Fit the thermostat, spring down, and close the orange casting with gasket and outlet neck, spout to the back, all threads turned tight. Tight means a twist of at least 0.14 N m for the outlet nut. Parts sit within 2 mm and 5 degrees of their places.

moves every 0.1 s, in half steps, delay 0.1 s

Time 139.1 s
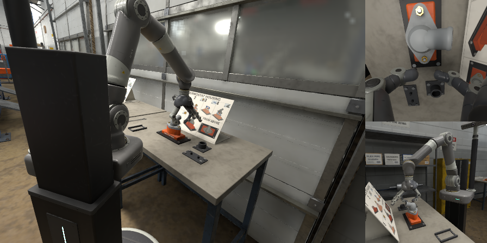C517 R505576486500600500581500559035t500470659i530624657m500529660r470624657e451454424

R491410504505494496500
R483400507508488493500
R468402512514480486500t500499499
R458412519521474481500t500500499
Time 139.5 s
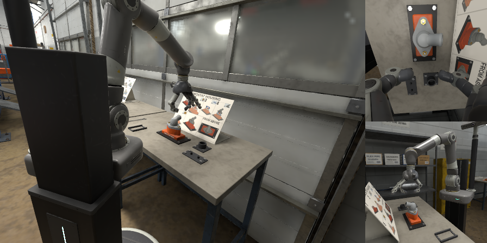C517 R503555488505600506577493564048t500463659i530624657m500535660r470624657e445450413

R450434520523470482500
R450458520522472485500
R458480519515480490500
R471492514509488494500
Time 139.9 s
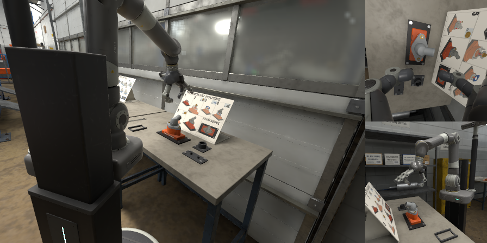C517 R492542492515596524560472575048t500463658i530624657m500535660r470624657e437448394

R486498508
R495500504503500501500
hold
hold
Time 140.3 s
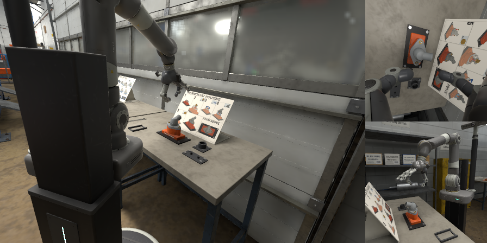C517 R489542494515595527557469576048t500463658i530624657m500535660r470624657e435448391

hold
hold
hold
hold
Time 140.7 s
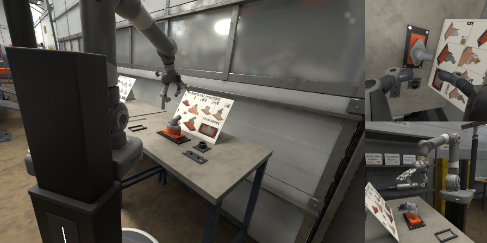C517 R489542494515595528557469576048t500463658i530624657m500535660r470624657e435448391

hold
hold
hold
hold
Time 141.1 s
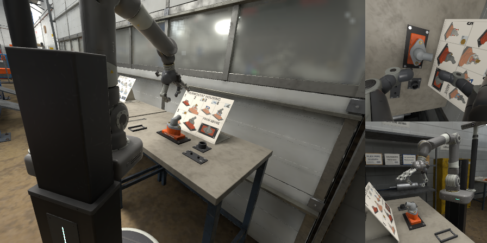C517 R489542494515595528557469576048t500463658i530624657m500535660r470624657e435448391

done
